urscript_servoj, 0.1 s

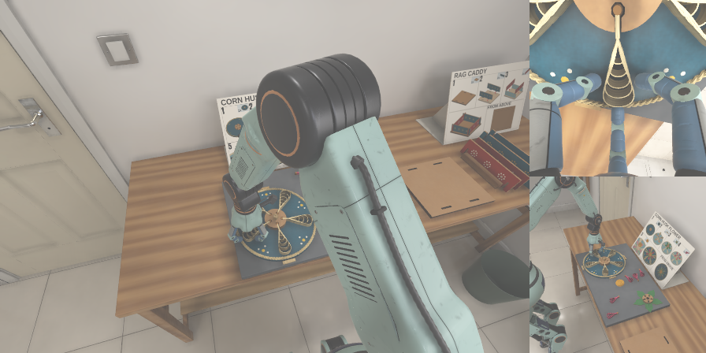R joints -16 36 111 -6 25 -145, 420 129 45, -1 0 -100, -97 23 0, 46, tips 0 -31 147, 27 16 147, -27 16 147. Torso joints 269. Base. Camera 47 188 755, 62 -19 -76, -29 -96 0
servoj([-0.2803, 0.6352, 1.9377, -0.1000, 0.4391, -2.5363])
rq_move(172)
set_thumb([0.000, -0.031, 0.147])
set_index([0.027, 0.016, 0.147])
set_middle([-0.027, 0.016, 0.147])
set_torso([0.269])
set_base([0.000, 0.000, 0.0000])

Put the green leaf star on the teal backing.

servoj([-0.2807, 0.6233, 1.9404, -0.0982, 0.4480, -2.5380])
rq_move(171)
set_middle([-0.026, 0.015, 0.147])
